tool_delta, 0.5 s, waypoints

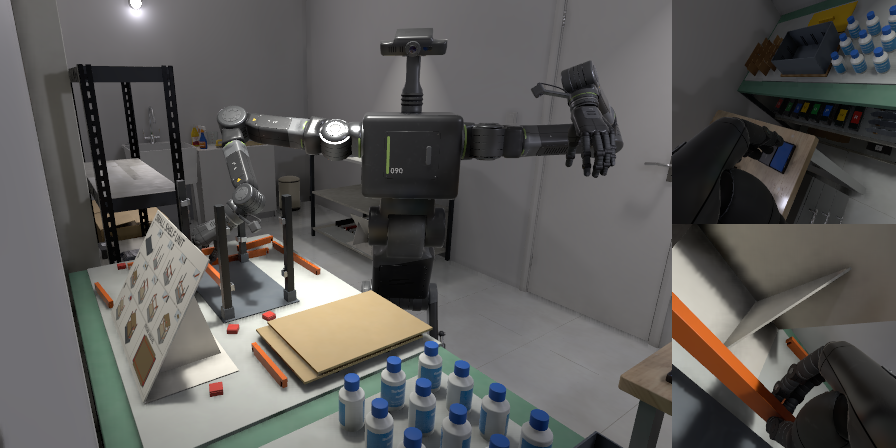R -373 487 1185, -27 94 19, -82 -12 -56, 6, tips 15 34 124, 24 55 125, 6 55 125, -9 41 57, -20 38 54. L 567 191 1048, 0 100 0, 9 0 100, 96, tips 15 12 123, 21 -106 124, 4 -106 125, -13 -107 122, -28 -104 102. Base. Camera 598, 0 30 95, 100 0 0

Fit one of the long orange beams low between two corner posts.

R500500490500500500501t500499500i500501500m500501500r500500499l501500500 L500500500500500500500 B500500500
